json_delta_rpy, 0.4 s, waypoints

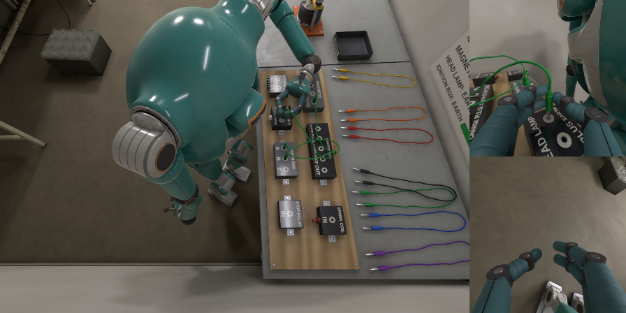R -128 -315 360, -67 7 -74, -38 82 43, 17, tips 0 -18 145, 12 16 146, -12 16 146. L 220 153 871, 0 -100 -6, -100 1 -5, 5, tips 0 14 144, 12 -6 146, -12 -9 146. Base. Camera 314 -301 1580, -22 29 -93, 87 50 -5

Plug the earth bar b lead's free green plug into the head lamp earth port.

{"right": {"position": {"x": -0.1, "y": -0.1, "z": 0.0}, "thumb": {"thumb_x": 0.0, "thumb_y": 0.1, "thumb_z": 0.0}, "index": {"index_x": 0.0, "index_y": -0.1, "index_z": 0.5}, "middle": {"middle_x": 0.0, "middle_y": -0.1, "middle_z": 0.5}}, "left": {"position": {"x": -0.1, "y": -0.7, "z": -4.6}, "rotation": {"roll": 0.1, "pitch": 0.0, "yaw": 0.0}, "grip": 0.00, "thumb": {"thumb_x": 0.0, "thumb_y": -25.6, "thumb_z": -13.9}, "index": {"index_x": 0.0, "index_y": 19.9, "index_z": -10.9}, "middle": {"middle_x": 0.0, "middle_y": 21.0, "middle_z": -10.9}}}
